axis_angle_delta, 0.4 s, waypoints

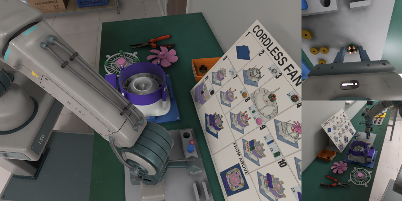R 571 -199 13, 0 -1 -100, 20 -98 1, 44. Camera 605 -335 542, -10 61 -78, 99 10 -5

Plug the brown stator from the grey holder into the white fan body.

position: 0.0 0.0 0.0; rotation: -0.97 0.26 0.00 0.1; gripper: 0.0
